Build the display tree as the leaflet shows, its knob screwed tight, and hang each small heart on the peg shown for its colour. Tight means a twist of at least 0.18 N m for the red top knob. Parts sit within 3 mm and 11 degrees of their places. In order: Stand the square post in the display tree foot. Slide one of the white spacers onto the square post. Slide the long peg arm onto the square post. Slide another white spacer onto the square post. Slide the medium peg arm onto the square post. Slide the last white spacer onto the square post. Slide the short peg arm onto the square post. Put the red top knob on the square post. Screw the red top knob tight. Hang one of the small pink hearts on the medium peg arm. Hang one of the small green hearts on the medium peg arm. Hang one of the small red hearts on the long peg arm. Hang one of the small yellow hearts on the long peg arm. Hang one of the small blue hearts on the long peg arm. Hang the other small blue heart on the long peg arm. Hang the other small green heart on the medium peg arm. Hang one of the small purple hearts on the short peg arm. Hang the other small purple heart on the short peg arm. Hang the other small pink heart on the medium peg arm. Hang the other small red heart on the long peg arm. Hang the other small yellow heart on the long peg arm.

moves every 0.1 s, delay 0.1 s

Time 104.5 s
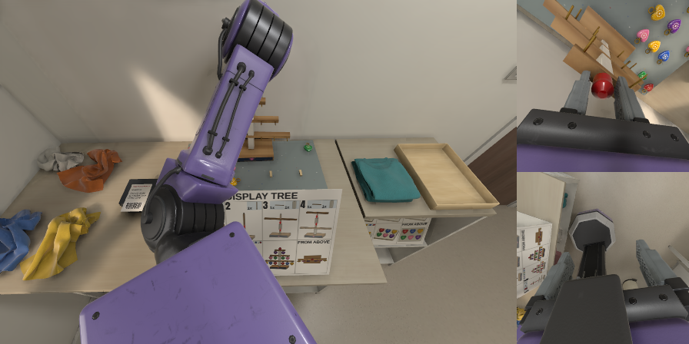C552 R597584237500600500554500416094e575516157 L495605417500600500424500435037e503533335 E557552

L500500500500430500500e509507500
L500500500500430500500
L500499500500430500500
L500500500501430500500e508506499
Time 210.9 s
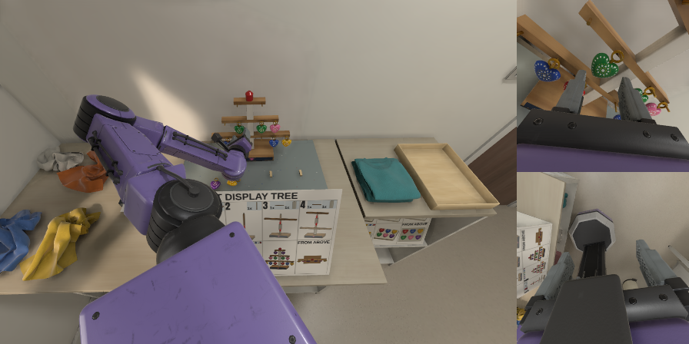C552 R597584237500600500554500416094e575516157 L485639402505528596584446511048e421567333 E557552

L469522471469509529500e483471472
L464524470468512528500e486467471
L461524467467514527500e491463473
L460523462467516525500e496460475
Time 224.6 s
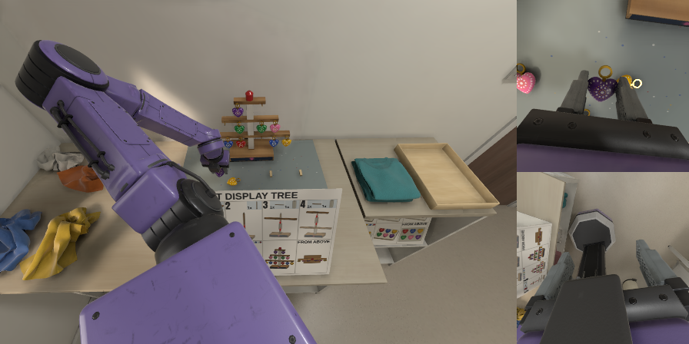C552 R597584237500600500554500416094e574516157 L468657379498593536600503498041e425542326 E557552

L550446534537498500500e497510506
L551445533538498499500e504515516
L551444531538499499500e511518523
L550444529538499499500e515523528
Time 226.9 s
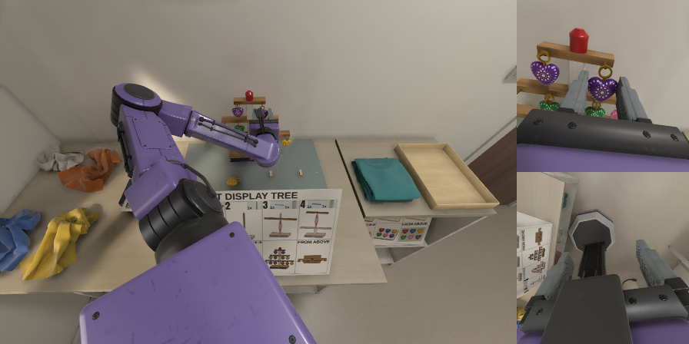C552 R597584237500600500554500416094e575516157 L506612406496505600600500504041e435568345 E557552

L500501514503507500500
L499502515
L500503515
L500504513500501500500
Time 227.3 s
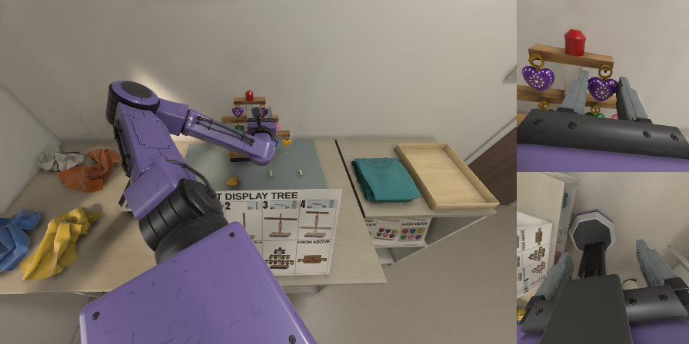C552 R597584237500600500554500416094e575516157 L506612411503502600600500497041e435567344 E557552

L500504509
hold
hold
hold
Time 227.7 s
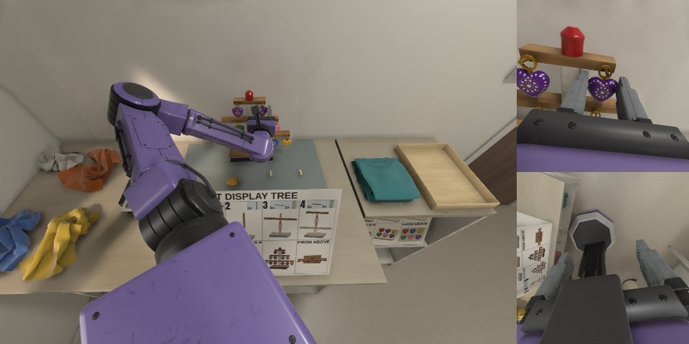C552 R597584237500600500554500416094e575516157 L506614413504502600600500496041e435567344 E557552

hold
hold
hold
L500499499
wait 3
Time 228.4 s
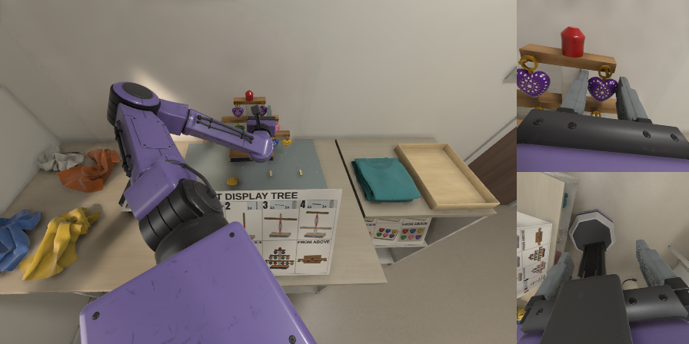C552 R597584237500600500554500416094e575516157 L506613413504502600600500496041e435567344 E557552

L500500500500500500515
L500500500500500500507
hold
hold
hold
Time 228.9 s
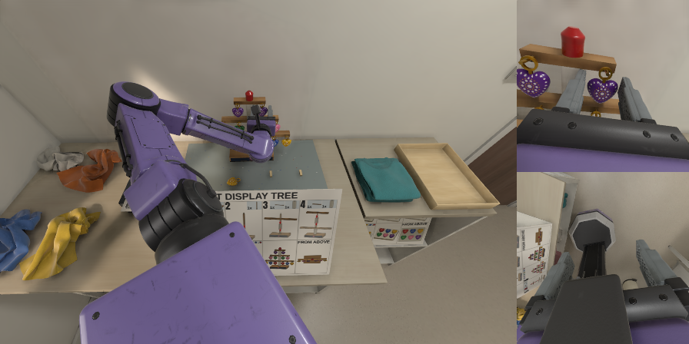C552 R597584237500600500554500416094e575516157 L506613413504502600600500496048e435567344 E557552

hold
L501500482
L500501467497500501500
L493507461488499504500e495479493
L484513468477499508500e489466485
L471520476468499510500
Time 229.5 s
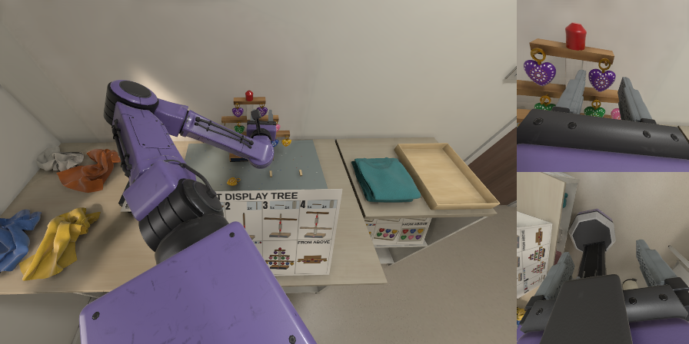C552 R597584237500600500554500416094e575515157 L505615404503509600600502497048e433562342 E557552

L460526480464500511500
L450530481463500511500
L445532481463501510500e478457455
L441533479462502509500e483460455
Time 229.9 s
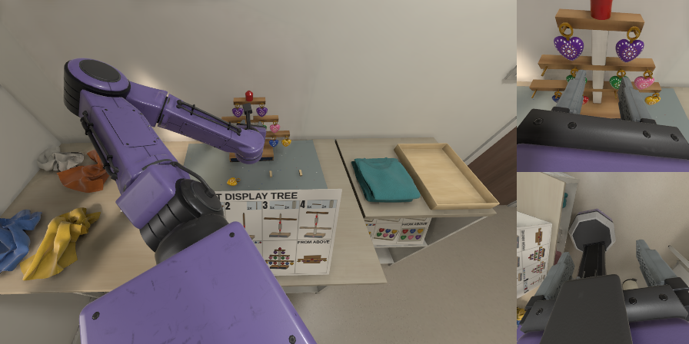C552 R597584237500600500554500416094e575516157 L492623397499547588599514493048e425547330 E557552

L439533476462503508500e490463458
L437533473462504508500e497466464
L436533472462505507500e506468474
L435532471462505506500
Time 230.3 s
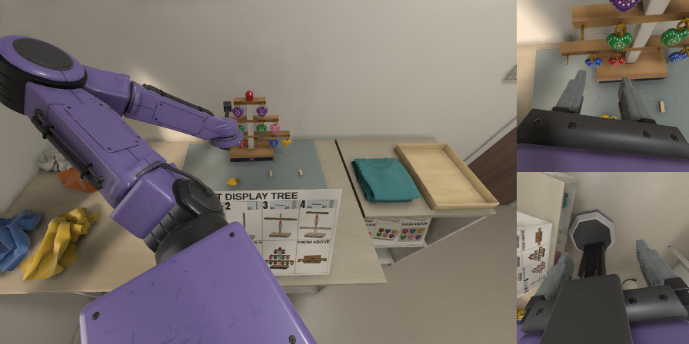C552 R597584237500600500554500416094e575516157 L472635390495579560597519483048e423535318 E557552

L434531470463506505500
L435531468464506504500
L435532465464507503500
L437533463463507502500
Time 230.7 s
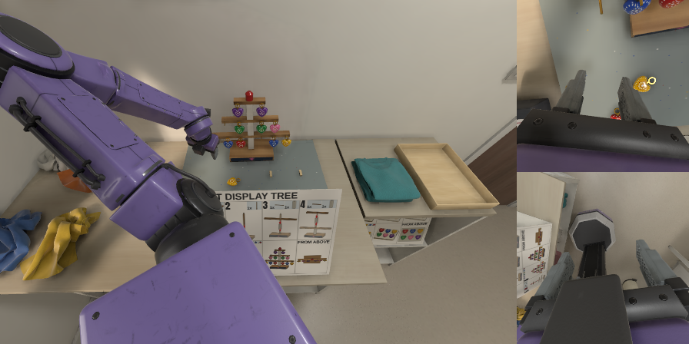C552 R597584237500600500554500416094e574516157 L449645380492597524594515469048e424532316 E557552

L440534462464507501500e493525519
L451535467471505500500e497525522
L463534474480504500500
L478525484489502501500
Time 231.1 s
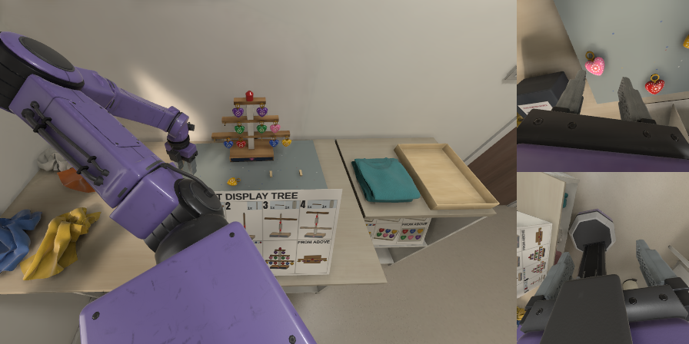C552 R597584237500600500554500416094e575516157 L431657368492599487591502459048e422541321 E557552

hold
hold
hold
hold
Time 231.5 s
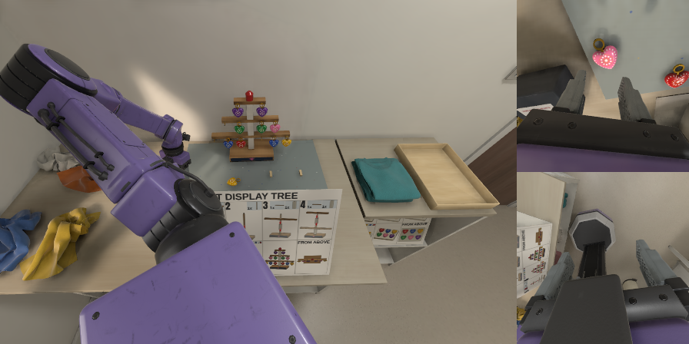C552 R597584237500600500554500416094e575516157 L427661365491598481591500458048e422543323 E557552

hold
L500512500500500500508
L499524500
L500531500
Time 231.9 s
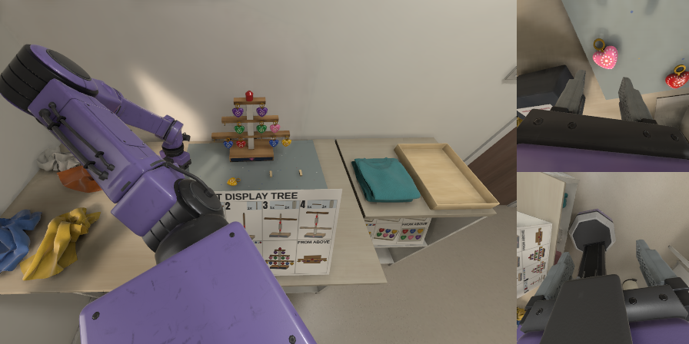C552 R597584237500600500554500416094e575516157 L426664365491598481591500458056e422545325 E557552

L500530501
L500525501
L500520500
L500512500
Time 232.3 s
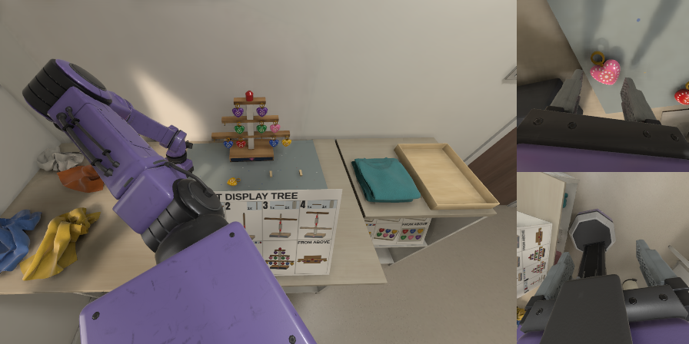C552 R597584236500600500554500416094e575516156 L427674365491598481591500458056e422551329 E557552

L500505499e503502504
hold
hold
hold
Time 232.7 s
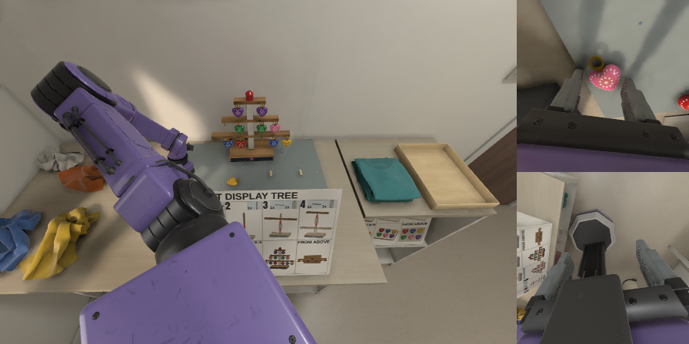C552 R597584237500600500554500416094e575516157 L427675365491598481591500458056e423551330 E557552

hold
L500500500500500500480
hold
hold
hold
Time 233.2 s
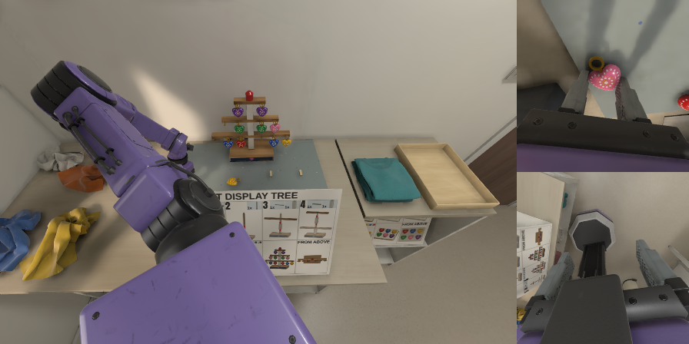C552 R597584237500600500554500416094e575515157 L427675365491598481591500458040e423551330 E557552

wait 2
L501488501504500500500
L503476504510501501500
L510466510519502503500
L518463515527503505500
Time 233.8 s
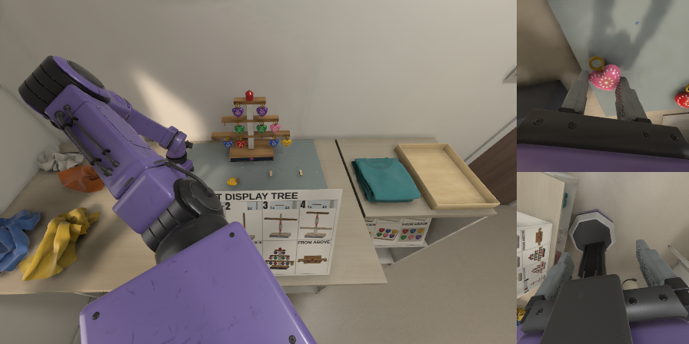C552 R597584236500600500554500416094e575515156 L427669366490599490590505458040e422545325 E557552

L527465519531503505500e515459483
L533468522532503504500e514467487
L537472524531503503500e502483486
L539473526532503503500e488501484
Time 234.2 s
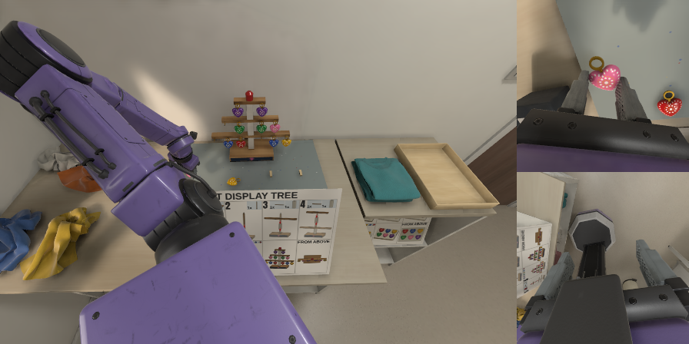C552 R597584237500600500554500416094e574515157 L437658373484595526588526460040e426534320 E557552

L539472529534503503500e479515486
L540470531536503504500e480523495
L542470534537504504500e486527508
L543470536537504504500e495530521
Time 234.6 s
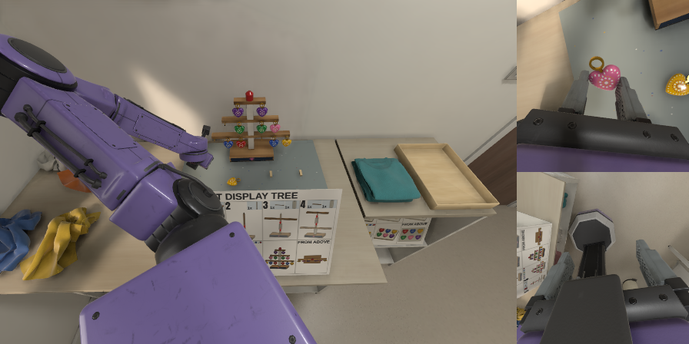C552 R597584237500600500554500416094e575516157 L450649383482578560585543470040e420540318 E557552

L542471537538504504500e504532532
L540473537538503504500e510535539
L534476538537503504500e515537541
L527479539535503504500e518538539
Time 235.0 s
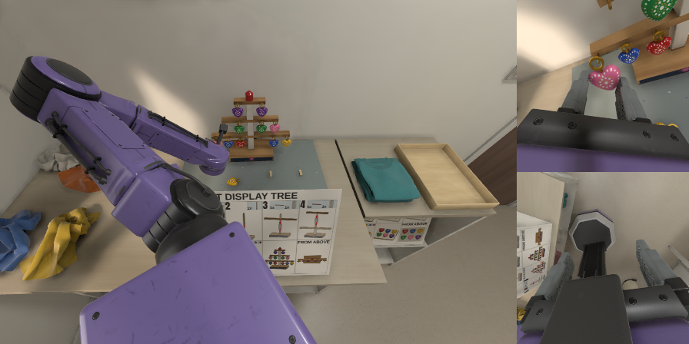C552 R597584237500600500554500416094e575516157 L464639395483545587582556487040e422550328 E557552

L517486532528502504500
L509492520
L503497508508500501500
hold
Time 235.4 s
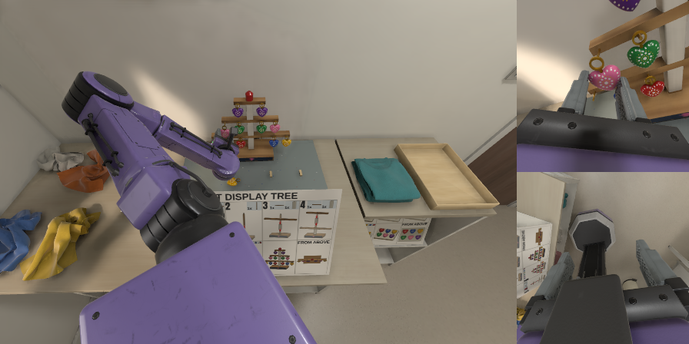C552 R597584236500600500554500416094e575516156 L468636403484522596580560500040e426559335 E557552

L499500499
hold
L499501501
L499501506499502499500
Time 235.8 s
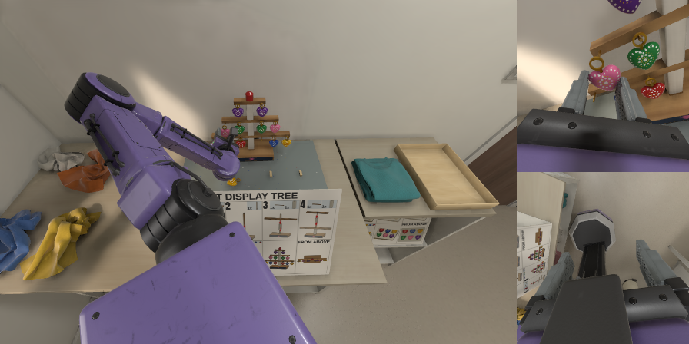C552 R597584237500600500554500416094e575516157 L468636403484521596580560500040e426559336 E557552

L499502510499504498500
L498502513499504498500
L499502514
L499503514
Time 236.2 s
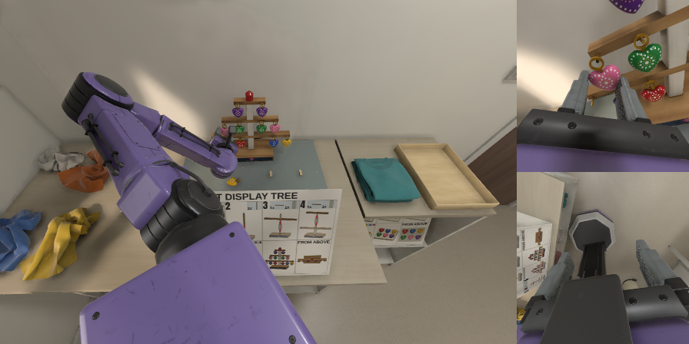C552 R597584237500600500554500416094e575516157 L468636407488523597581558497040e426558336 E557552

L500504513
L500504509
L500502504
hold
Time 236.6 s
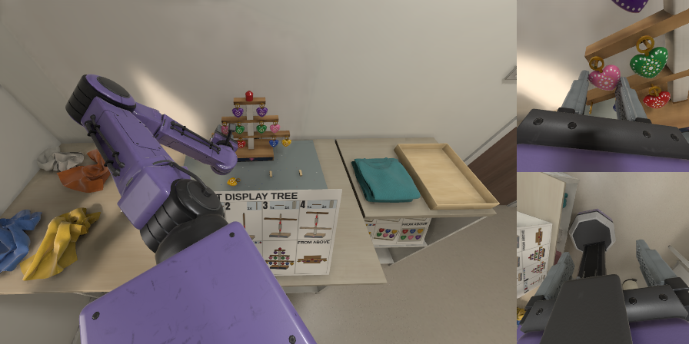C552 R597584236500600500554500416094e575516156 L468638410488523597581558497040e426560336 E557552

hold
hold
hold
L500500500500500500514
L500500500500500500506
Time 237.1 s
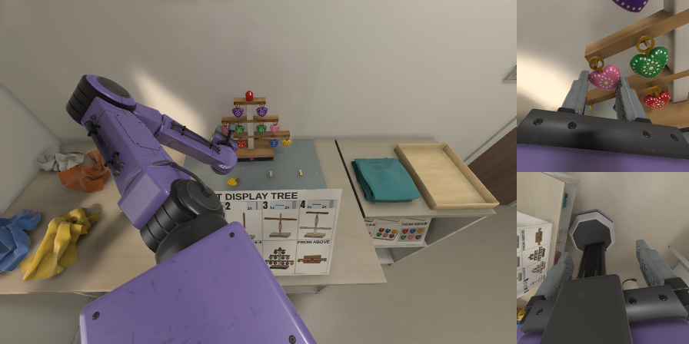C552 R597584237500600500554500416094e575516157 L468638411488523597581558496040e426560336 E557552

hold
hold
hold
hold
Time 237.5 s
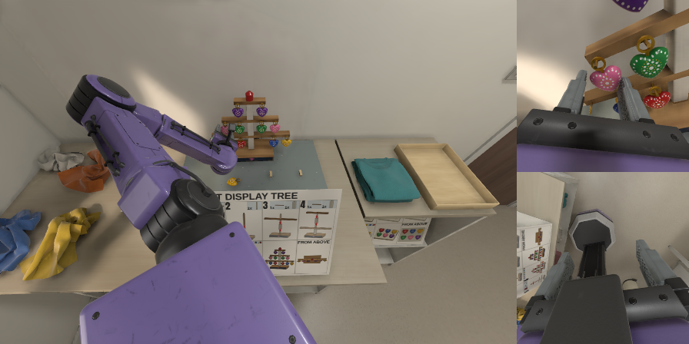C552 R597584237500600500554500416094e575516157 L468638411488523597581558496046e426560336 E557552

hold
hold
L501499484
L501500469498500500500
L500505460490499496500e496483490
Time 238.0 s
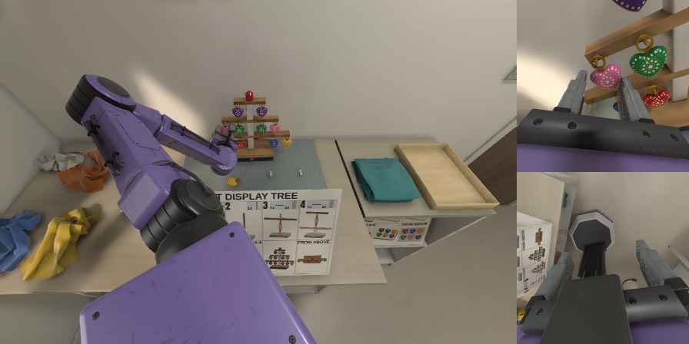C552 R597584236500600500554500416094e575516156 L468638406488523596581558496046e426559335 E557552

L497511461481497491500
L495517466473495487500
L493521468469494486500
L492523467468493486500
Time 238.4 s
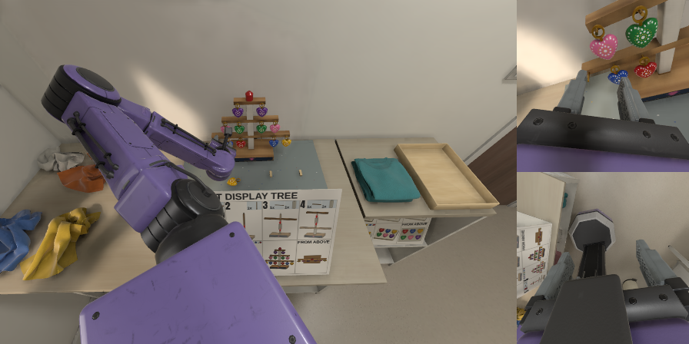C552 R597584237500600500554500416094e575516157 L467642395488548587588546486046e422552329 E557552

L491523465468492486500e490480474
L491522462468491487500e493480477
L492520460467491487500e497480480
L492519457467490489500e500480484
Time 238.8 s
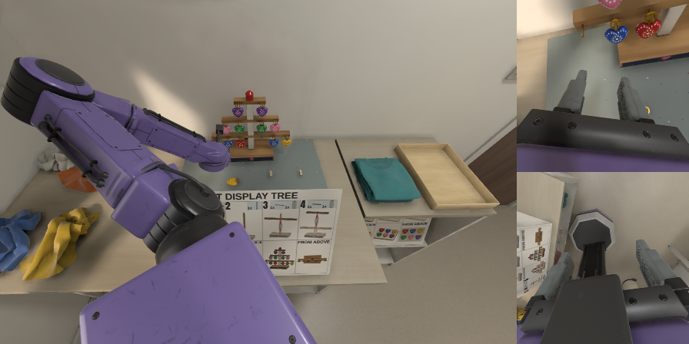C552 R597584237500600500554500416094e575516157 L463650382490578562595527482046e419545321 E557552

L492517454467489489500e504481488
L492516452467488491500
L492514450467488492500
L493513449466488493500
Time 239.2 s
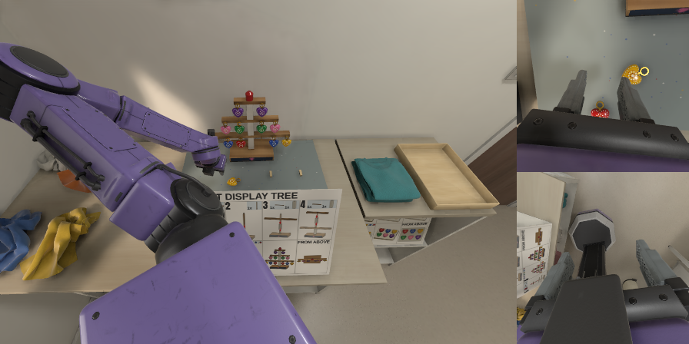C552 R597584237500600500554500416094e575516157 L461655367494596529599510488046e420539318 E557552

L494513449466488494500
L496514454466487495500
L497514460468488496500
L499511474476492497500
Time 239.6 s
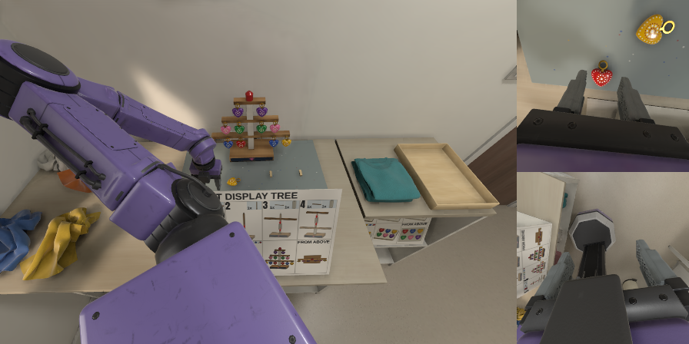C552 R597584237500600500554500416094e575516157 L459660351499600491600501500046e420541319 E557552

hold
L500502495
Le503498503
hold
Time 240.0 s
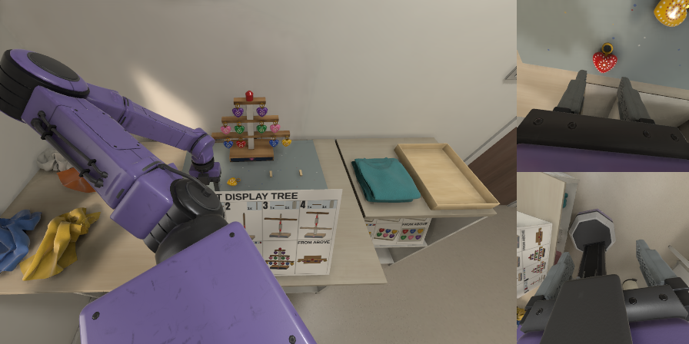C552 R597584237500600500554500416094e575516157 L459661348501598479600500504046e420543321 E557552

hold
hold
hold
L500512500500499500510
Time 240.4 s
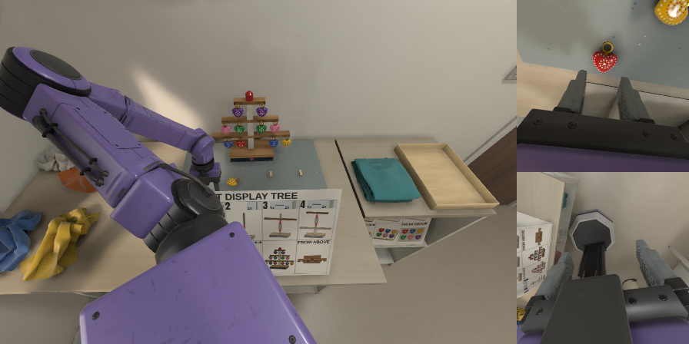C552 R597584237500600500554500416094e575516157 L459662348501598479600500504046e421543321 E557552

L500524500
L500531500
L500530501
L500525501
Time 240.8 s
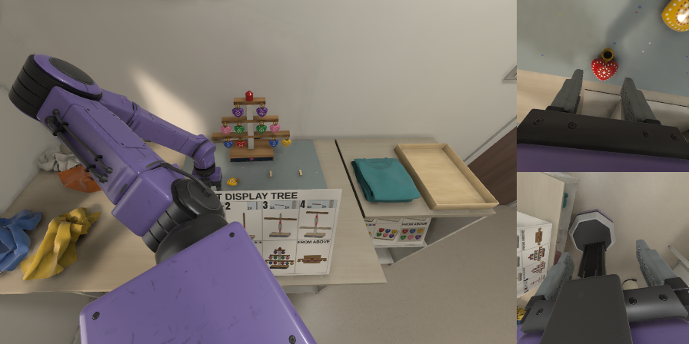C552 R597584237500600500554500416094e575516157 L459670348501598479600500504056e421548326 E557552

L500520500
L500512500
hold
hold
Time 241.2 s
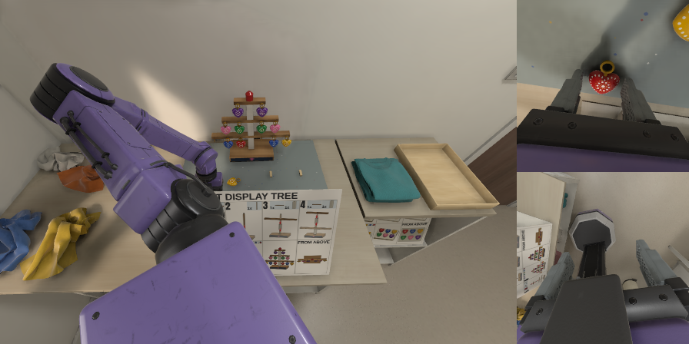C552 R597584237500600500554500416094e575516157 L459675348501598479600500504056e422552329 E557552

hold
L500500500500500500481
hold
hold
hold
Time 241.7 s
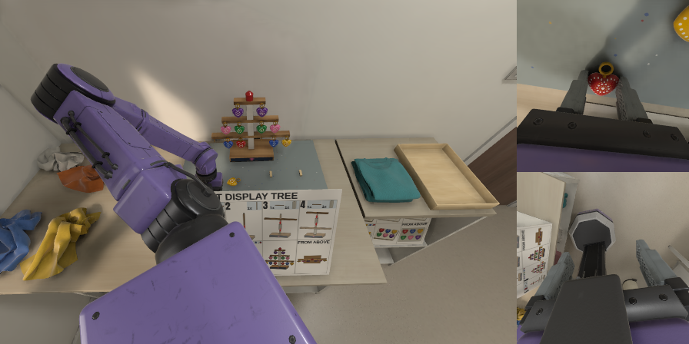C552 R597584237500600500554500416094e575516157 L459675348501598479600500504041e422552329 E557552

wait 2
L502488502504500500500e500488493
L505477506510500501500
L513471515520500501500
L523473525528500502500
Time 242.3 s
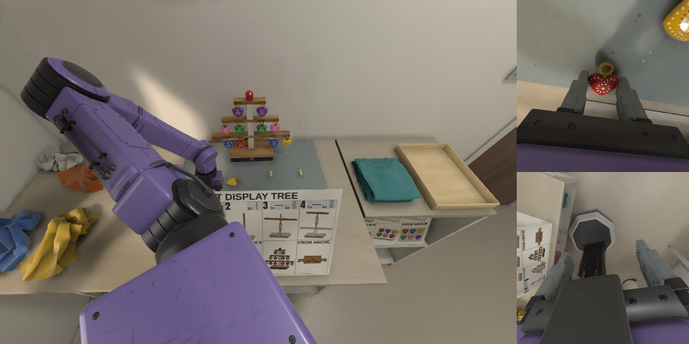C552 R597584236500600500554500416094e575515156 L460670350500599489600501505041e422546325 E557552

L534478535533501501500
L542482542536501501500
L546485547537501501500
L549487550538500501500e506532527
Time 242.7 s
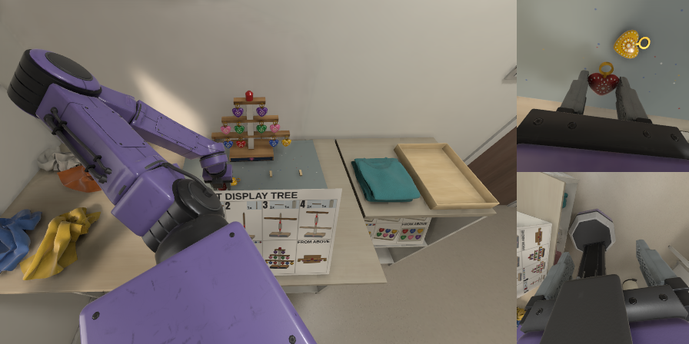C552 R597584237500600500554500416094e575516157 L472663362498596527600501504041e422547326 E557552

L550488553538500501500e515539536
L551489554538500500500
L551490554538500501500
L549490554538500501500
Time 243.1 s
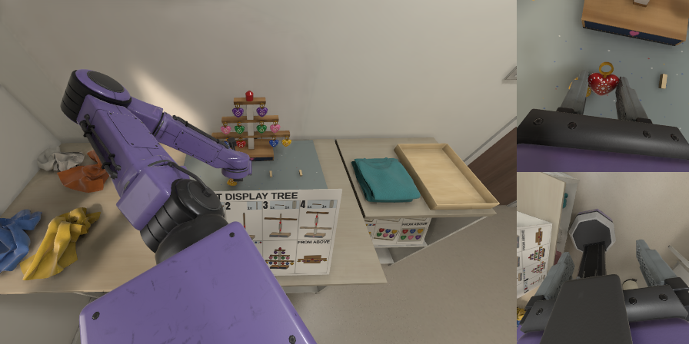C552 R597584237500600500554500416094e575516157 L489659380497577564600500504041e428561338 E557552

L546490554538500501500
L541491553538500501500
L532492550535500501500
L523493543531500502500
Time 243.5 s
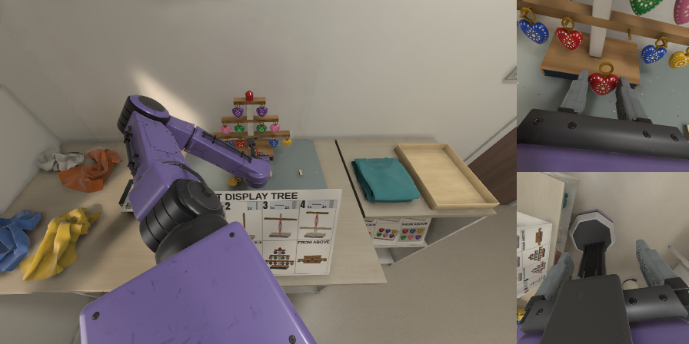C552 R597584237500600500554500416094e575516157 L503656398497543590600500504041e439580347 E557552

L513495529521500501500
hold
L501500504504500501500
hold
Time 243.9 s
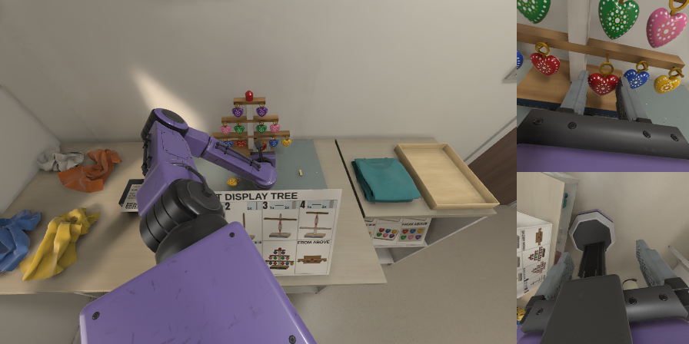C552 R597584236500600500554500416094e575516156 L506655405497526596600500504041e444587349 E557552

hold
hold
hold
L500500505502504501500
L500499511503507502500
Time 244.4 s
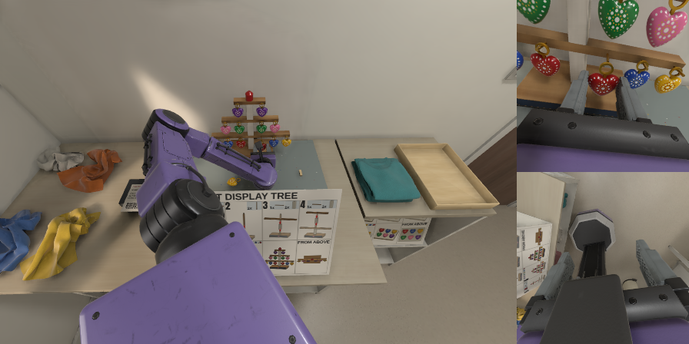C552 R597584237500600500554500416094e575516157 L506655405497526597600500503041e444587349 E557552

L499500515503507502500
L499501516
L499504515
L499505513
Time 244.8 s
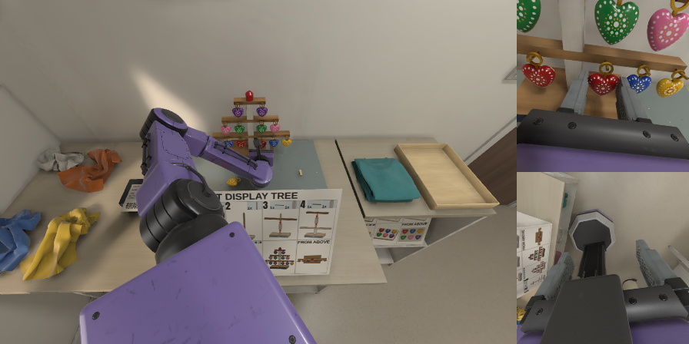C552 R597584237500600500554500416094e575516157 L506655410502523597600502497041e443586349 E557552

L499504509
hold
hold
hold
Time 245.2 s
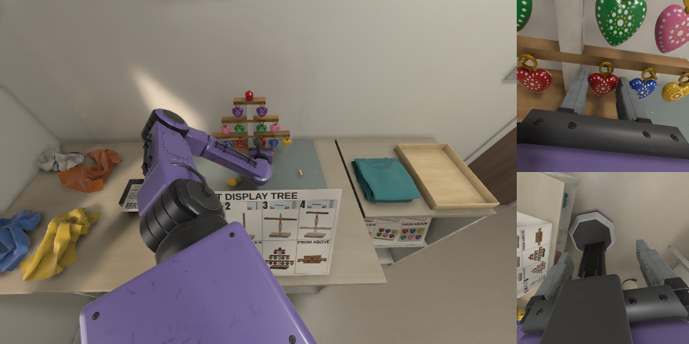C552 R597584237500600500554500416094e575516157 L506656413502523597600502497041e444587349 E557552

L500499500500500500514
L501500500500500500505
hold
hold
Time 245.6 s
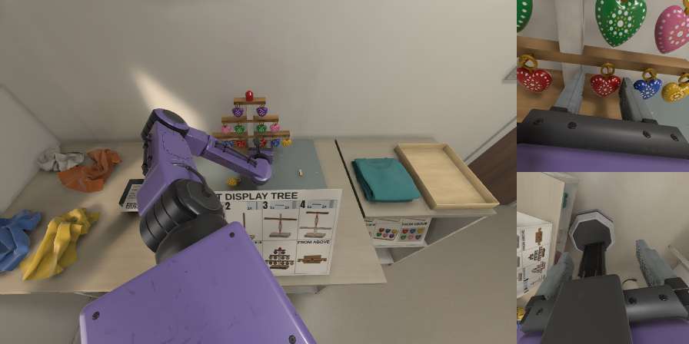C552 R597584237500600500554500416094e575516157 L506656413502523597600502497046e444587349 E557552

hold
hold
hold
L500500483
